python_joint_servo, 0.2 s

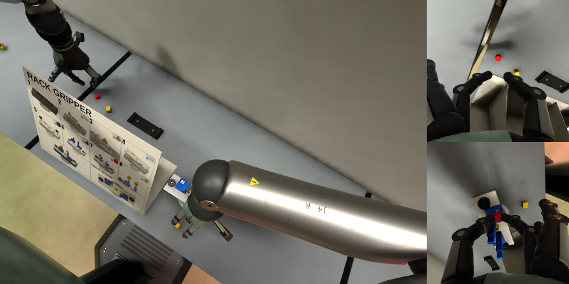R joints 98 30 -118 136 -68 -11 27, 325 -131 956, -1 0 -100, -97 26 1, 9, tips 0 -14 144, 23 78 145, 0 12 146, -23 78 145. L joints 103 63 -125 98 -69 6 -125, 472 424 945, -7 -3 -100, 38 -93 0, 19, tips 0 19 145, 23 -102 129, 0 -18 146, -23 -102 129. Torso joints 829. Base. Camera 274 -121 1582, 37 10 -93, 51 -85 11
right.servo_j([1.716, 0.526, -2.053, 2.381, -1.190, -0.198, 0.478])
right.gripper.move(0.009)
right.move_thumb(0.000, -0.014, 0.144)
right.move_index(0.023, 0.078, 0.145)
right.move_middle(0.000, 0.012, 0.146)
right.move_ring(-0.023, 0.078, 0.145)
left.servo_j([1.801, 1.100, -2.181, 1.702, -1.202, 0.110, -2.176])
left.gripper.move(0.019)
left.move_thumb(0.000, 0.019, 0.145)
left.move_index(0.023, -0.102, 0.129)
left.move_middle(0.000, -0.018, 0.146)
left.move_ring(-0.023, -0.102, 0.129)
torso.move(0.829)
base.move(0.000, 0.000, 0.000)

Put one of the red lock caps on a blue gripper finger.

right.servo_j([1.711, 0.523, -2.058, 2.382, -1.190, -0.212, 0.482])
right.gripper.move(0.000)
right.move_thumb(0.000, 0.009, 0.132)
right.move_middle(0.000, -0.023, 0.123)
left.servo_j([1.802, 1.102, -2.181, 1.704, -1.202, 0.109, -2.175])
left.gripper.move(0.020)
